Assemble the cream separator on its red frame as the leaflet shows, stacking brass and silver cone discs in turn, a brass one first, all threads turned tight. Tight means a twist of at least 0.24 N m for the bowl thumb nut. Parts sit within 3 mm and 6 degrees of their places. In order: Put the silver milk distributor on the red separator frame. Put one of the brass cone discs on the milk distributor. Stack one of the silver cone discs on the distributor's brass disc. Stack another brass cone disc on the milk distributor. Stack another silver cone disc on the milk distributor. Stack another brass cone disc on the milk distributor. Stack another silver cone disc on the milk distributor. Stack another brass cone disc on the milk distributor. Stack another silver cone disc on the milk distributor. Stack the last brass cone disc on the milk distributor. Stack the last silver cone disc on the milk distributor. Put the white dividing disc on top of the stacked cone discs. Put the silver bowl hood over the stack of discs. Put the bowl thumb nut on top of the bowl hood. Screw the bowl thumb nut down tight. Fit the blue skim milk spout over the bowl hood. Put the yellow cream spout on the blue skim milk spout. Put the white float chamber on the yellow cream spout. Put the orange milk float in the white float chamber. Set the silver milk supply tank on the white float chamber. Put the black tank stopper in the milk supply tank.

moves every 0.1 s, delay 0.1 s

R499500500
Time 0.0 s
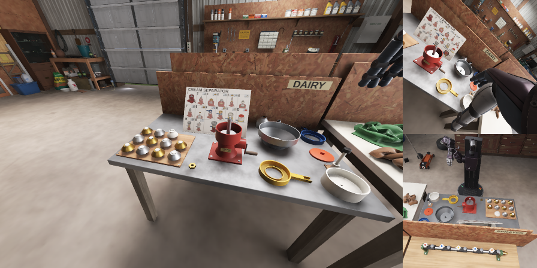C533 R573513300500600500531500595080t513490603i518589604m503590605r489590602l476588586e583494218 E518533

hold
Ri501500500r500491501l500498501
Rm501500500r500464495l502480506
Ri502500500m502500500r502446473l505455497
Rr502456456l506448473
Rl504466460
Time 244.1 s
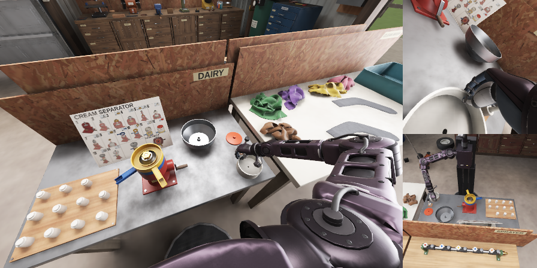C550 R554661341500600500425500566001t512533605i520547605m505546606r492534556l482533550e600570289 E482550

Ri500496500m500500499
Ri500496500
Rt502514495i499495498m499492497r500500499l500500499
Rt504528486i497488494m499485493r500500497l500500498
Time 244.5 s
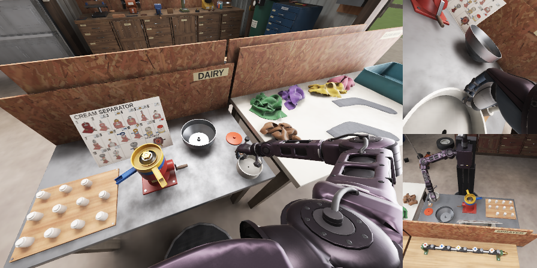C550 R554661341500600500425500566001t512531604i520544606m505546605r492534556l482533550e600570289 E482550

Rt506537477i495483490m498481489
Rl501500498
Rr500500498l501501498
Rr500500498
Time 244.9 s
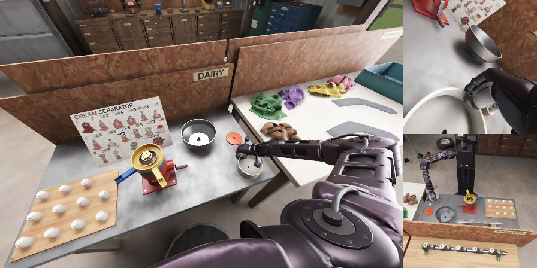C550 R554661341500600500425500566000t512534604i520543605m505544605r492534553l483533547e600570289 E482550

Rr500500498l500500498
hold
Rr500500498l500500498
hold
R498499499
R497498500r500501498l500501499
hold
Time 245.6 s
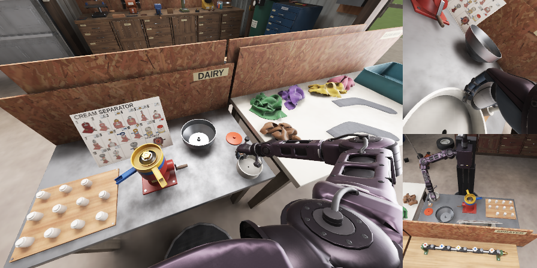C550 R554661341500600500425500566000t513534604i520543605m505544605r492534549l482534544e600570289 E482550

R498499499
hold
Ri495484491r499501499l500501499
R498497499
R498491499
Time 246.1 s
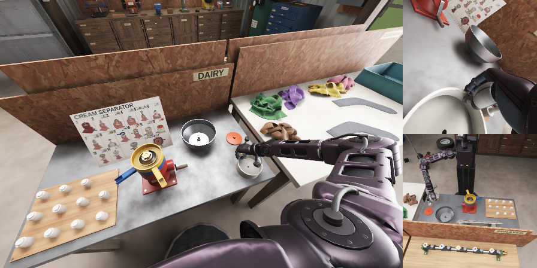C550 R554661341500600500425500566000t513534604i520543605m505544605r492535548l482535543e600570289 E482550

R499483499
R498474499
R495467498
R487460498
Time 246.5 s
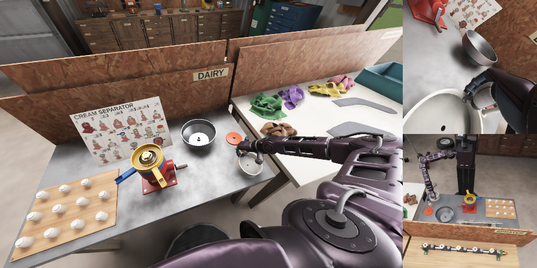C550 R553653341500600501425499566000t513534604i520543604m505543605r491536547l482535543e602567287 E482550

R478454498
R469455497499500500500
R462459496
R457463496
